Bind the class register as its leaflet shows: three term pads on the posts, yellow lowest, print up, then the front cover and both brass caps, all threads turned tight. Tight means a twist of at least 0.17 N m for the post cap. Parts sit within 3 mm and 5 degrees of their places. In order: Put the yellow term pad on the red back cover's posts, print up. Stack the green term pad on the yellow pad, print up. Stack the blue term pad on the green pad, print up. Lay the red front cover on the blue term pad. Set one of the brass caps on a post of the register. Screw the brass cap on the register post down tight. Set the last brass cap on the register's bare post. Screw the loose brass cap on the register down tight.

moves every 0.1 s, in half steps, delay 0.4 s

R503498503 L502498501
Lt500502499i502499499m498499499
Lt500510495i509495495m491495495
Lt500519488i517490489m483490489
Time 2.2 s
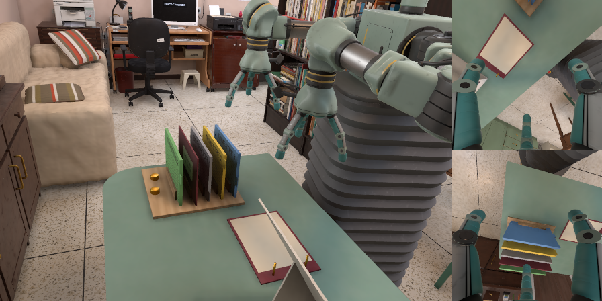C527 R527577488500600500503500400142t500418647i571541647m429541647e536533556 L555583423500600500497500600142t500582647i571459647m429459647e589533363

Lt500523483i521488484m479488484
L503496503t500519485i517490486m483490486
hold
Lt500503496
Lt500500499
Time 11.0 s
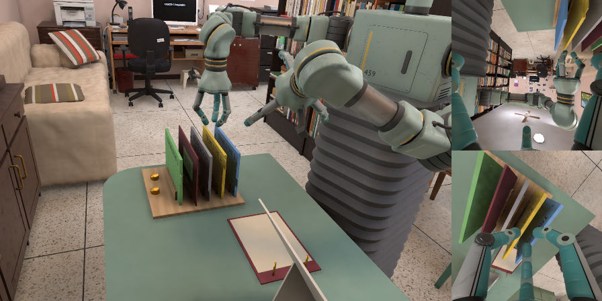C527 R499594475500600500594500533025t500480646i518510646m482510646e508531545 L540559437496550586420550467142t500604631i590448633m410448633e607558386

R502516501
hold
hold
hold
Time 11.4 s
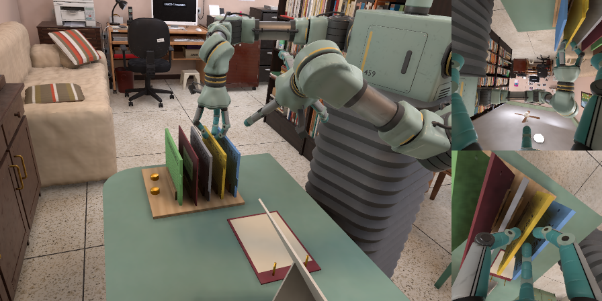C527 R499602475500600499594500533025t500480646i518510646m482510646e509536545 L540559437496550586420550467142t500604631i590448633m410448633e607558386

hold
Rt500503500i497498500m503498500
Rt500504500i496498500m504498500
Ri496497500m504497500
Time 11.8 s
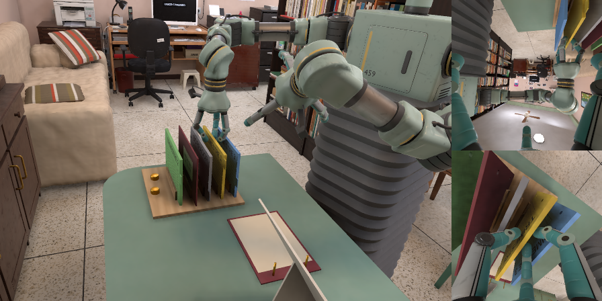C527 R499604475500600499594500533025t500480646i518510646m482510646e509537545 L540559437496550586420550467142t500604631i590448633m410448633e607558386

Rt500504500i496497500m504497500
Rt500504500i496497500m504497500
Rt500504500i495498500m504498500
Rt500499500i495497500
Ri495497500m500500499
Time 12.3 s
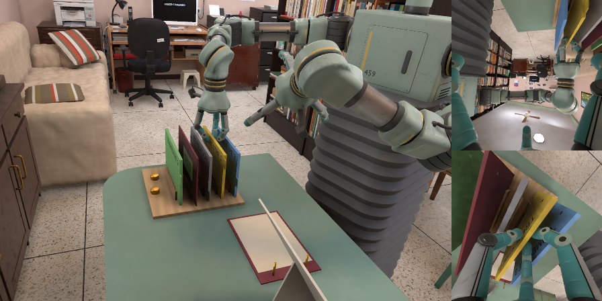C527 R499604475500600499594500533016t500484646i514508647m486508647e509537545 L540559437496550586420550467142t500604631i590448633m410448633e607558386

Ri494496499
Ri494496499m499500500
Rt500506498i493495495m507496497
Rt500515493i483489487m518489489
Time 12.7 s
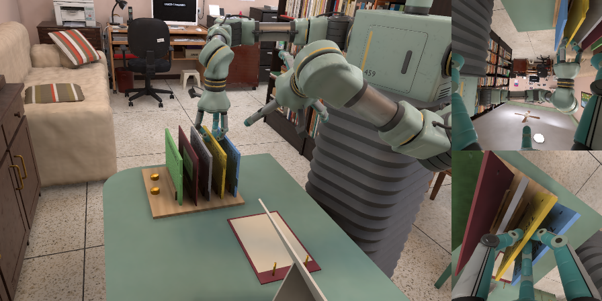C527 R499604475500600499594500533011t500484647i510506648m489507647e509537545 L540559437496550586420550467142t500604631i590448633m410448633e607558386

Rt500523487i475484477m527484480
R504496499t500524486i474484476m526485479
hold
hold
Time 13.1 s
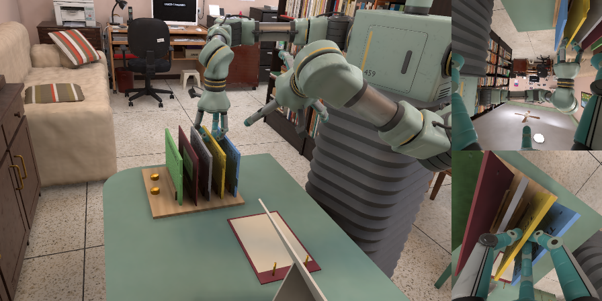C527 R499604475500600499594500533004t500485646i505504646m492505645e509537545 L540559437496550586420550467142t500604631i590448633m410448633e607558386

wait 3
R504494499
hold
hold
R504490499
R504482499
R504466499
R504448501
R504422501
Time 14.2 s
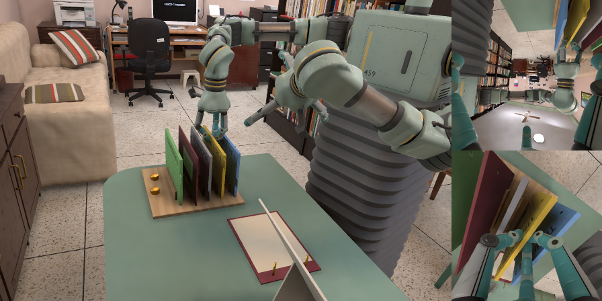C527 R499604475500600499594500533002t500486646i504504645m494504644e509536545 L540559436496550586420550467142t500604631i590448633m410448633e607558386

R504398501
R504376499
R504362499
R506360500500498500500
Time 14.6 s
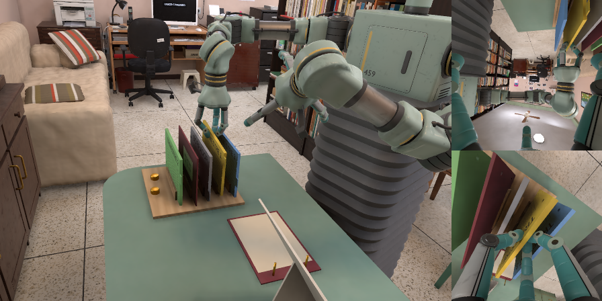C527 R499598475500600499594500533002t500486646i504504645m494504644e508533545 L540559437496550586420550467142t500604631i590448633m410448633e607558386

R510364499498494499500
R515382502493486498500
R521402502488478495500
R526426503482470495500
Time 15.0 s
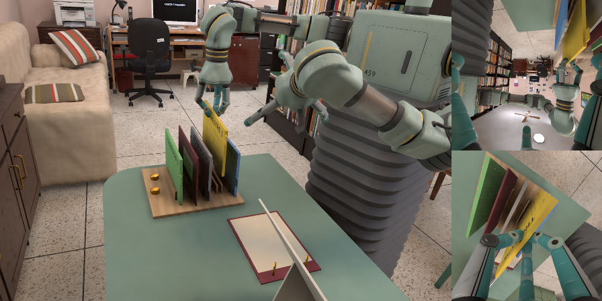C527 R499579475500600499594500533002t500486646i504504645m494504644e509522545 L540559437496550586420550467142t500604631i590448633m410448633e607558386

R530444503477464494500
R532458503475460493500
R534466502475456493500
R534470502475456493500
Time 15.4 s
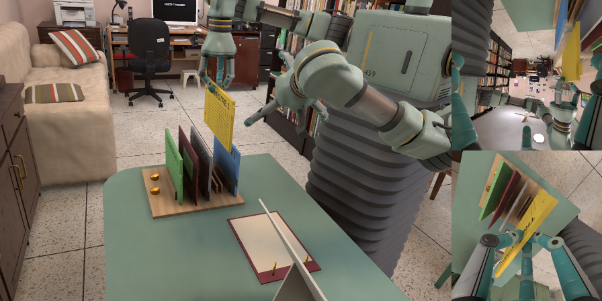C527 R501563474502600494591501542002t500486646i504504645m494504644e510514547 L540559436496550586420550467142t500604631i590448633m410448633e607558386

R536474502475456493500
R536478502474458491500
R536482502472458492500
R534486502472458492500
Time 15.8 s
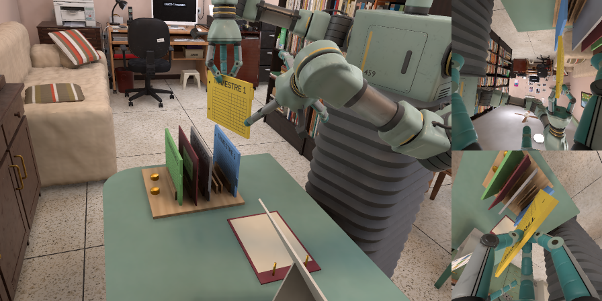C527 R506557475508598482579504561002t500486646i504504645m494504644e511515553 L540559437496550586420550467142t500604631i590448633m410448633e607558386

R534490502473456494500 L504498501
R534492502473456494500 L505500509
R534496502475456493500 L506504519
R534500502474458491500 L506512542
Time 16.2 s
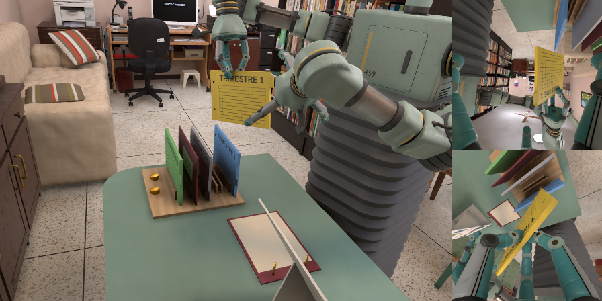C527 R511555474517594472564511576002t500486646i504504645m494504644e511518558 L540559437496550586420550467142t500604631i590448633m410448633e607558386

R534504502474458491500 L508520562
R534508502472458492500 L509526577
R534512502472456492500 L508528581
R534516500473456494500 L508524569
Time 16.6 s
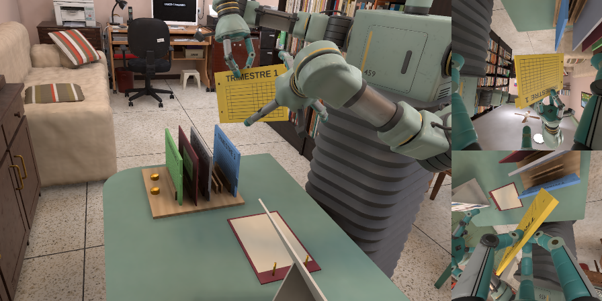C527 R516554475528589465546520587002t500486646i504504645m494504644e512522562 L540560439496550586420550467142t500604631i590448633m410448633e607559387

R534520500475456493500 L507516550
R533524498475458493500 L504508528
R533526498474458491500 L504502513
R531526499476462491500
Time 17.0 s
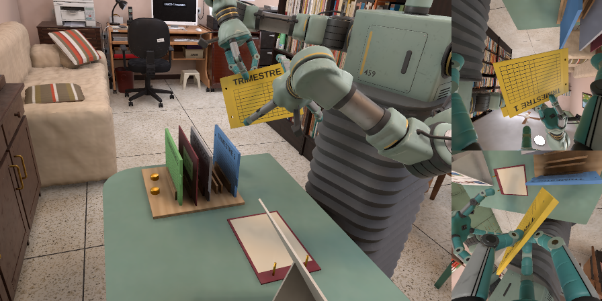C527 R521556475540583460526531591002t500486646i504504645m494504644e512526564 L541564451496550586420550467142t500604631i590448633m410448633e606566391

R529524500479466492500 L505498503
R523520501484474495500
R517514501489480497500
R513506500493488498500
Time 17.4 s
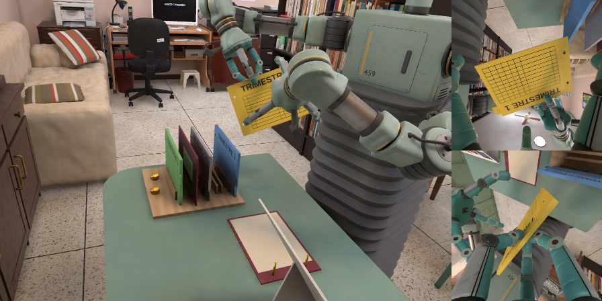C527 R526560474552576461507542590002t500486646i504504645m494504644e512531565 L541565454496550586420550467142t500604631i590448633m410448633e606568393

hold
hold
hold
hold
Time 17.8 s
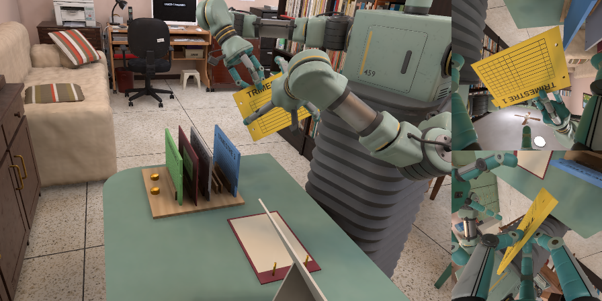C527 R529563475558572462497549587002t500486646i504504645m494504644e512534564 L541566454496550586420550467142t500604631i590448633m410448633e606568393

hold
hold
hold
R502498499
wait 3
R504496501
hold
L502498501
L502502506501500504500
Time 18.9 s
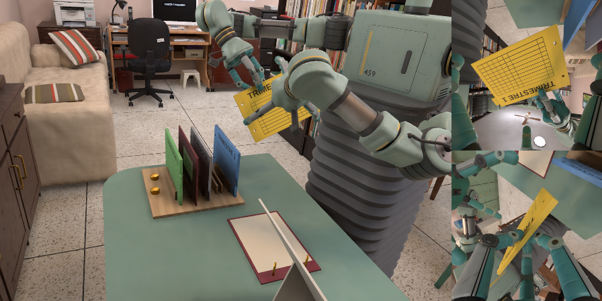C527 R529564475559571462496549587002t500486646i504504645m494504644e512534564 L541566454496550586420550467142t500604631i590448633m410448633e606568393

L500508513502502506500
L498518528505504511500
L496526541507504515500
L495534552508504519500
L494536556507504517500
L495532554504504513500
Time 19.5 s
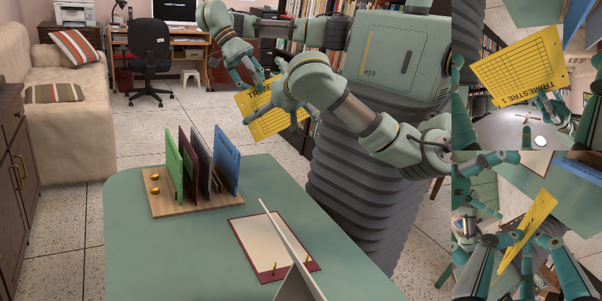C527 R529564475559571462496549587002t500486646i504504645m494504644e512534564 L541567456495549587418548468142t500604631i590448633m410448633e606569394

L497526547
L500516535
L501510525
Le495510516
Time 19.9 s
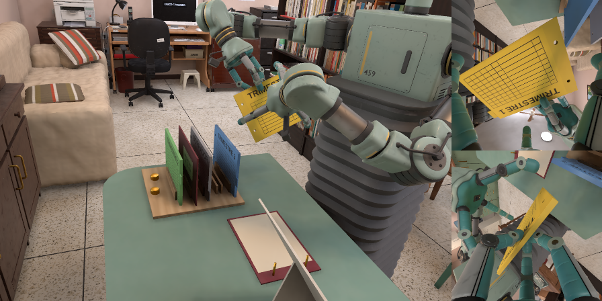C527 R529564475559571462496549587002t500486646i504504645m494504644e512534564 L539572464493546589414542472142t500604631i590448633m410448633e605576399

hold
hold
hold
hold
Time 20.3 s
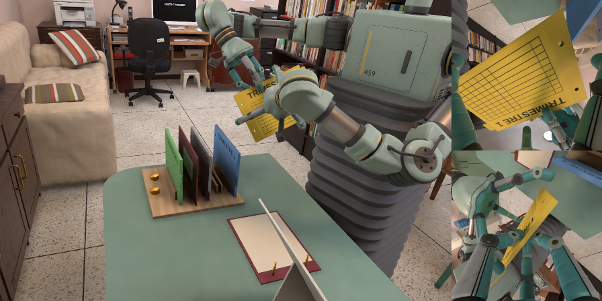C527 R529564475559571462496549587002t500486646i504504645m494504644e512534564 L539575469493545589413541473142t500604631i590448633m410448633e605578402

hold
Lt500490508i492504506m508504506
Lt500486510i489506508m511506508
Lt500486510i490506508m510506508
Lt500495503
Lt500497502i496503503m504503503
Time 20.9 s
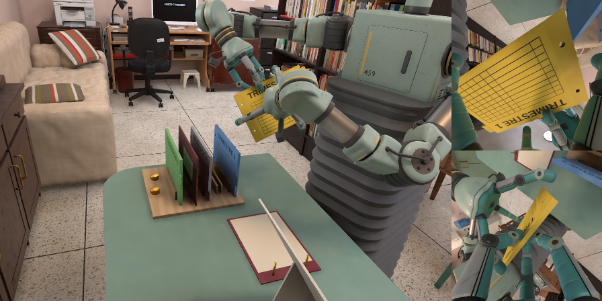C527 R529564475559571462496549587002t500486646i504504645m494504644e512534564 L539575469493545589413541473142t500604631i590448633m410448633e605579403

Lt500501499i498501501m502501501
Lt500496502i493504504m507504504
Lt500491503i487507506m512507506
Lt500489504i485508506m514508506
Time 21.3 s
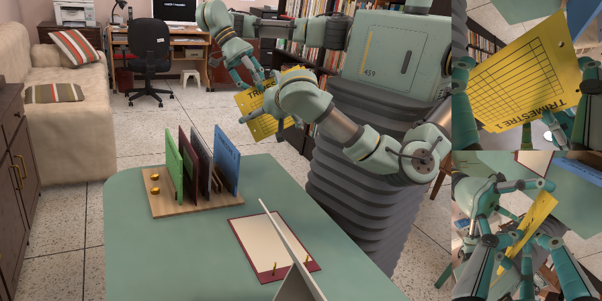C527 R529564475559571462496549587002t500486646i504504645m494505644e512534564 L539575469493545589413541473142t500592641i580454640m420454640e605579403

Li486507506
Lm514507506
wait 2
R504498499t500512494i486491490m513492491
Rt500499500i499500500m501500500
Rt500498500i501501500m499501500
Rt500497500i502501500m498501500
Rt500497499i503501499m497501499
Rt500494500i509504500m494503500
Rt500496500i512505500m492503501
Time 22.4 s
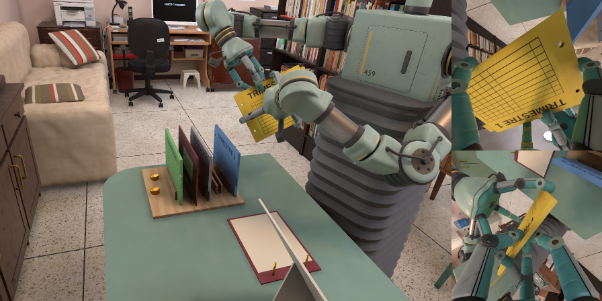C527 R529564475559571462496549587005t500485646i505505646m493506645e512534564 L539575469493545589413541473142t500589641i578455641m422455641e605579403

Rt500499501i511504501m493503502
Ri506502501m495502502 Lt500491504m512506505
Ri502500501
hold
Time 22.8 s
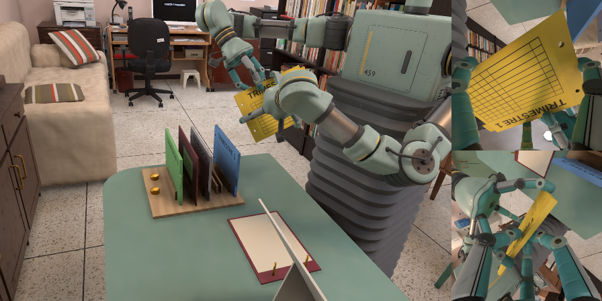C527 R529564475559571462496550587015t500480646i510508645m489508645e512534564 L539575469493545589413541473142t500589641i579456641m422455641e605579403

hold
Rt500499500
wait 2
R504496501
R499492502
R494484506
R483474512501502502500 L504496499500498500500
R471466515502504501500 L504496499497496497500
R461468516505510503500 L505498494494490494500t500490504i487505505
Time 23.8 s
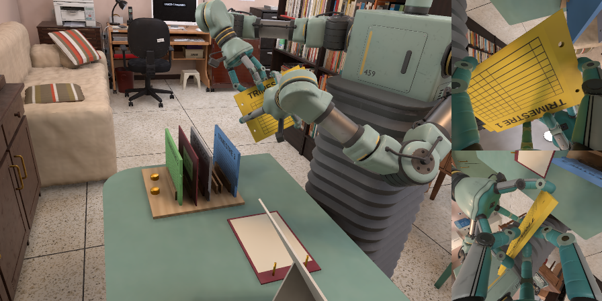C527 R529564475559571462496550587025t500479647i518510647m483510647e512534564 L539575469493545589413541473142t500589641i579456641m422455641e605579403

R455476511509518503500 L508500491488484489500
R451490504516528505500 L510502486483476484500
R451504496521534506500 L512502484479470479500
R450514488523540508500 L513502481476466476500
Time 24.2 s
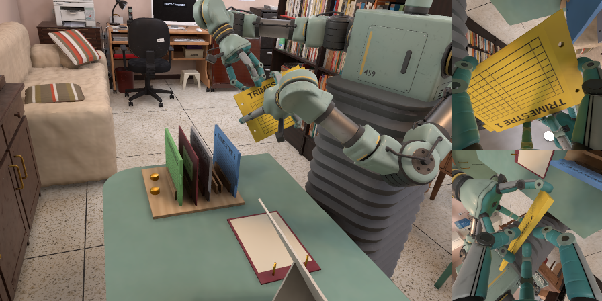C527 R526561476558572462497549587025t500479647i518510647m483510647e512532565 L539575469492546588413541471142t500589641i579456641m422455641e605579403

R449520484525542507500 L513502479476464476500
R449522484525542507500 L513504479473462475500
R449522484526542509500 L511504480473462475500
R449522484526544509500 L511504482473462475500
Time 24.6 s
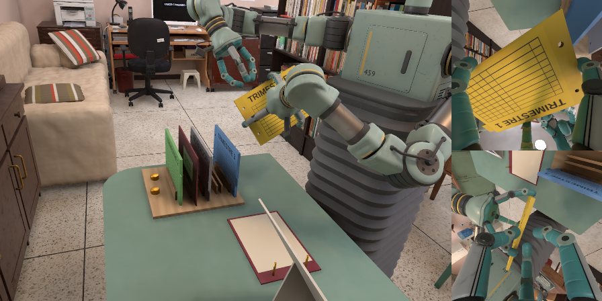C527 R518560477551576460508542590025t500479647i518510647m483510647e512530565 L539576467486555583422545457142t500589642i579455641m422455641e607578400

R449522484526544509500 L511502482473462475500
R449524484526544509500 L511504480473462475500
R449522484526544509500 L511504480473462475500
R449522484526544509500 L511504480473464475500
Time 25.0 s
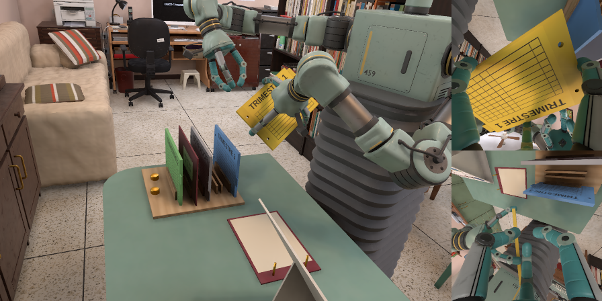C527 R509564475540583461527530591025t500479647i518510647m483510647e511529562 L540578463479568571438547437142t500589642i578455641m422455641e607575397

R449522482526544509500 L511504480472464475500
R449524482526544509500 L511504482472464475500
R447524483526542509500 L509504483472462475500
R447522485526542509500 L509504481474462477500
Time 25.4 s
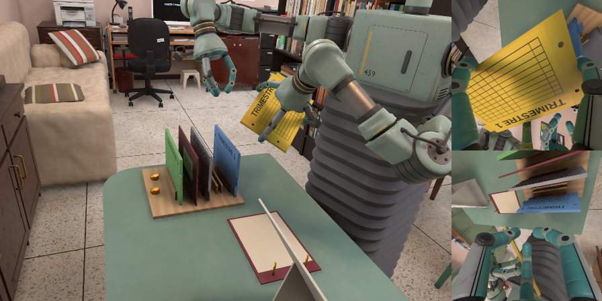C527 R500568472527590465547519586025t500479647i518510647m483510647e510527557 L541579460476580555459544420142t500589642i578455641m422455641e605569394

R449522484525542507500 L509504481474462477500e475440499
R449522484525544507500 L509504481473462475500e473436502
R449522482526544509500 L509504483473462475500e470426505
R449522482526544509500 L509504483473462475500e469426509
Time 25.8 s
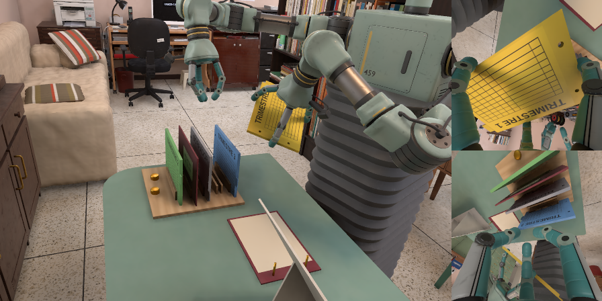C527 R491572470517595472565510575025t500479647i518510647m483510647e509526550 L542581457479590538482535408142t500589642i578455641m422455641e601561394

R449522482526544509500 L509506481473462475500e471430513
R451522484526540509500 L509506481474464477500e473434514
R455520484523538508500 L509504481477468478500e474442518
R465516488519530507500 L508502485480474483500t500490504i488507506m512505505e480456517
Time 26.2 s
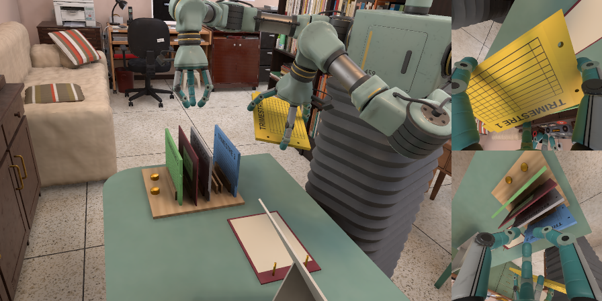C527 R482576468508598483581504559025t500479647i518510647m483510647e508524540 L543582453485597521505522403142t500589642i578455641m422455641e597551394

R474510491514522506500 L507500488485480486500
R486504494509514503500
R493500498505508503500 L505498496494492495500
hold
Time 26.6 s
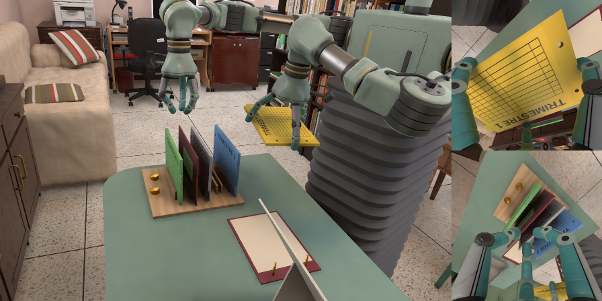C527 R474580466502600495591500541025t500479647i518510647m483510647e509523529 L544584450495600506525507403142t500589642i578455641m421455641e593542397

hold
hold
hold
hold
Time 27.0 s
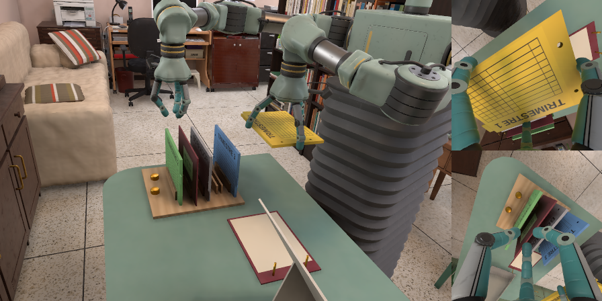C527 R471581465500600500594500533025t500479647i518510647m483510647e509523525 L545584449500600500532500405142t500588642i579455641m422454641e592539398

L502496499
hold
L500494500
L500494500i487506506m512507506
L500494500500502500500
hold
L502496499
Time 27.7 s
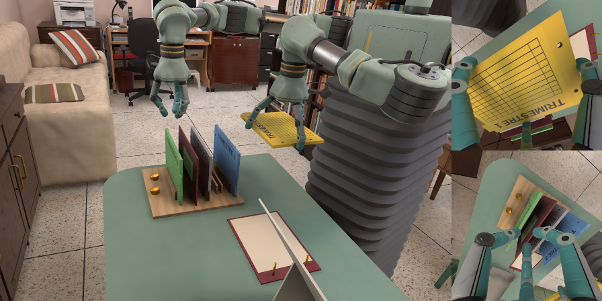C527 R471581465500600500594500533025t500479647i518510647m483510647e509523525 L545584448500600500533500406142t500588642i579455641m422454641e592539398

L502496499
hold
hold
hold
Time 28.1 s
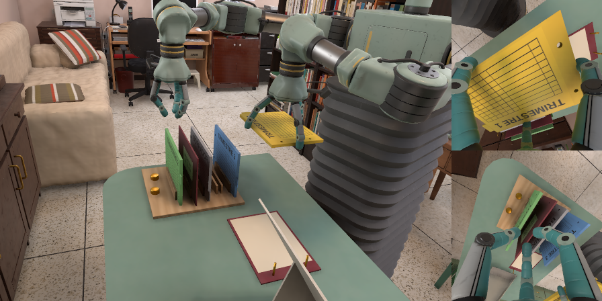C527 R471581465500600500594500533025t500479647i518510647m483510647e509523525 L544584448500600500532500405142t500588642i578455641m421455641e592539398

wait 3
L507500489t500492503i487505505m513505505
L512506478
L523518453
L531530430
L540546404
L543556387
L541568379
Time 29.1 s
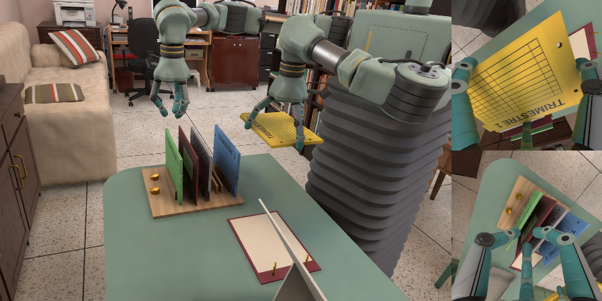C527 R471581465500600500594500533025t500479647i518510647m483510647e509523525 L545585447500600500532500405142t500587642i578454641m422455641e593539396

L535576381
L523586389
L507596400
L484604421501498502500
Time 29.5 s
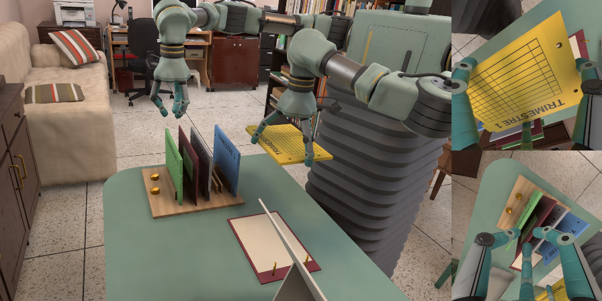C527 R471581465500600500594500533025t500479647i518510647m483510647e509523525 L550592432500600500532500405142t500587643i578454641m422454641e604545385

L464608444
L450602471
L443590492
L450568507
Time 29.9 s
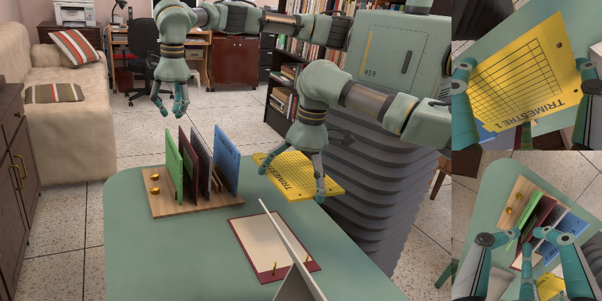C527 R471581465500600500594500533025t500479647i518510647m483510647e509523525 L552606415500600500532500405142t500587643i578454641m422454641e613552379

L462544512
L478524509
hold
hold
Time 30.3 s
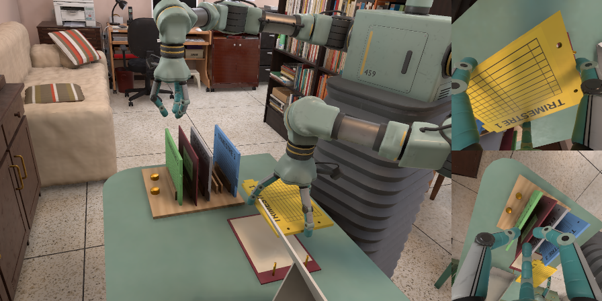C527 R471581465500600500594500533025t500479647i518510647m483510647e509523525 L545622410500600501533501405142t500587643i578454641m422454641e610560385

hold
L502496501
hold
R504498501 Li486506506m514505506
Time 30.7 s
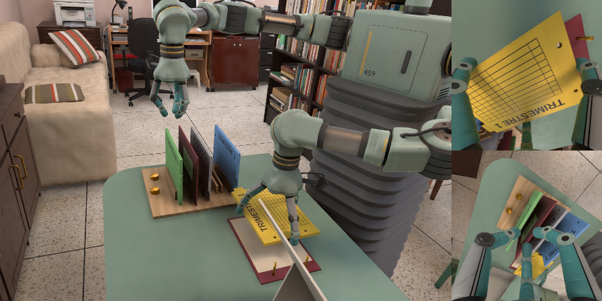C527 R471581465500600500594500533025t500479647i518510647m483510647e509523525 L541626412500600500533500405142t500587643i578454641m422454641e608562388

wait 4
L502494499
hold
hold
L502496491
L503496482
L502498464500502500500
L504498451
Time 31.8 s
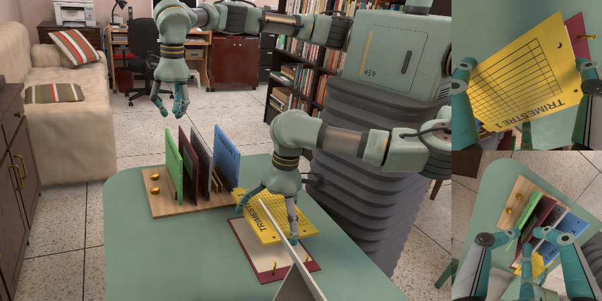C527 R471582465500600500594500533025t500479647i518510647m483510647e509523525 L540626412499600500533500405142t500587643i578454641m422454641e607562388

L503500441
L503500441
L502502451
L501506462
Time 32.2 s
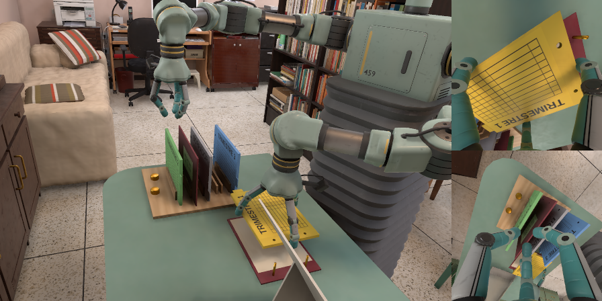C527 R471582465500600500594500533025t500479647i518510647m483510647e509523525 L540626408500600500532500405142t500587643i578454641m422454641e608562387

L503508476500500500500
L502510487
L504508493
L503508497
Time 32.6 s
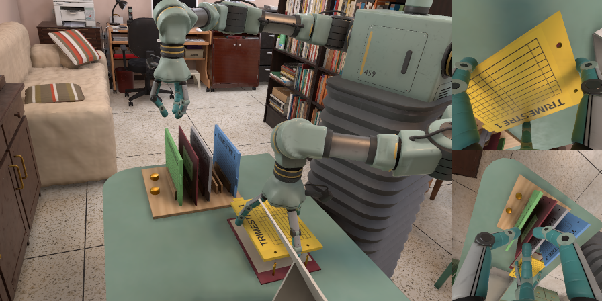C527 R471582465500600500594500533025t500479647i518510647m483510647e509523525 L540627399500600500532500405142t500587643i578454641m422454641e609561386

L504510499
L502510499
L502508499
L504508499
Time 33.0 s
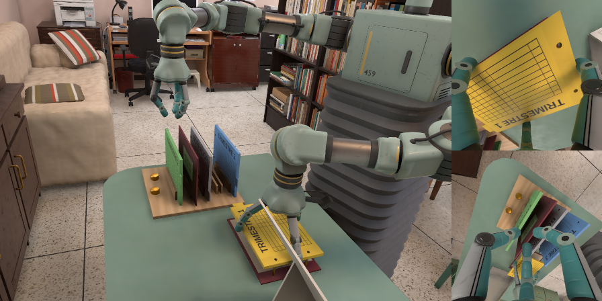C527 R471582465500600500594500533025t500479647i518510647m483510647e509523525 L540629398500600500532500405142t500587643i578454641m422454641e610562386

hold
hold
hold
Lt500494503i485506506m515505506
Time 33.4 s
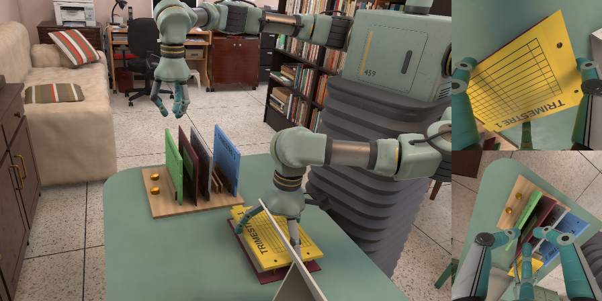C527 R471581465500600500594500533025t500479647i518510647m483510647e509523525 L540631398500600500532500405142t500587642i578454641m422454641e609562386

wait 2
L504498499
L504494499
L502488499
L502480501
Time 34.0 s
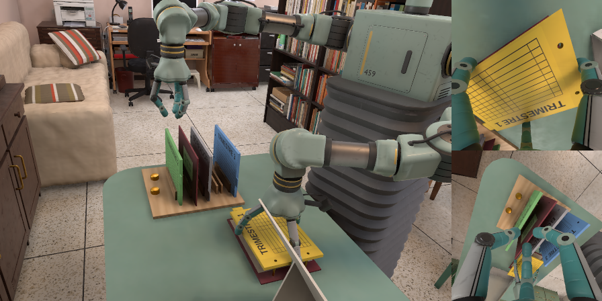C527 R471582465500600500594500533025t500479647i518510647m483510647e509523525 L540631397500600499532499405142t500588643i578454641m422454641e609563386

L503466503
L505454509
L504444520
L505440532
L506452548
